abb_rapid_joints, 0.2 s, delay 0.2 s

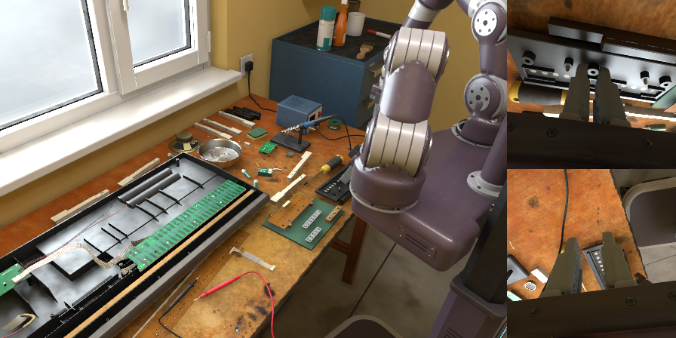R joints 16 19 37 101 0 23 -107, 390 -282 929, 0 0 -100, -100 -2 0, 26. L joints -57 34 75 43 -54 29 117, 361 -115 795, 41 9 -91, -20 98 1, 11. Torso joints 754. Base. Camera -272 793 1553, 63 -52 -57, -62 -79 4
T_ROB_R: MoveAbsJ [15.7,18.8,36.8,101.1,0.5,23.2,-107.3], vmax, fine, tool0;
T_ROB_R: g_MoveTo 26.1;
T_ROB_L: MoveAbsJ [-57.3,34.4,75.0,43.1,-54.3,29.3,117.5], vmax, fine, tool0;
T_ROB_L: g_MoveTo 11.3;
Set_torso [753.8];
Set_base [0.0,0.0,0.0];

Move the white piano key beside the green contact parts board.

T_ROB_L: MoveAbsJ [-57.3,36.7,75.0,41.3,-55.2,29.1,118.3], vmax, fine, tool0;
T_ROB_L: g_MoveTo 0.4;
Set_base [0.0,-0.1,0.0];
